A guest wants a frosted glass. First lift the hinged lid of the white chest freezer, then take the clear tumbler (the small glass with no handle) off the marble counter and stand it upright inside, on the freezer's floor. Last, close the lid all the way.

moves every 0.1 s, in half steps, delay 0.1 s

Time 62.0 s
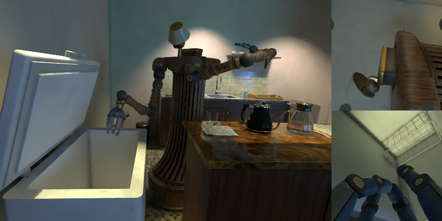C512 R405614587484592465518468407000t500498673i532505689m500511679r468504690e467597689 L671451720423498563549562562195t500610679i610500679m500390679r390500679e648473611

R497474488494500501500e478494499
R496470486494500501500e474494499
R495470484494498501500e469494499
R495468484494498501500e466492501
R496468486492500502500e464492505
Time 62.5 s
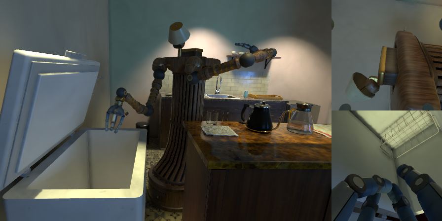C512 R404607582483590460519463409000t500498673i532505689m500511679r468504690e459595689 L671451720423498563549562562195t500610679i610500679m500390679r390500679e648473612

R497470488494500501500e460494507
R498474489494498501500e458494508
R499478491e458494511
R501486495496498500500e455494514
R502492499e454494517
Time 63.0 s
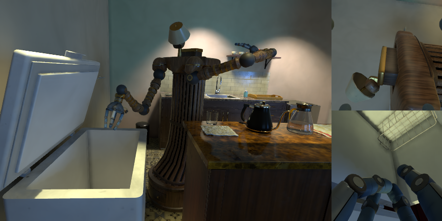C512 R403601578481588456520460411000t500498673i532505689m500511679r468504690e447593692 L671451720423498563549562562195t500610679i610500679m500390679r390500679e648473612

R504498502500498500500e454494517
R504504507e455494519
R503512510502500499500e456494521
R503516512503500498500e459494521 L500500504
R501522518505498497500e462494522
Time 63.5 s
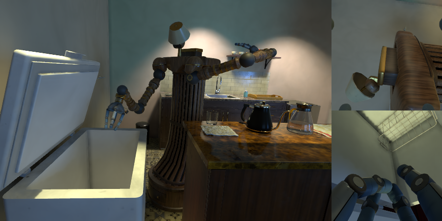C512 R404603579481589458521462410000t500498673i532505689m500511679r468504690e435592698 L671451720423498563549562562195t500610679i610500679m500390679r390500679e648473612

R502526520504500495500e465496523
R502528520505500497500e468496521
R501528522505500497500e470496520
R501526522505500497500e473496518
R502524520505500497500e479496515
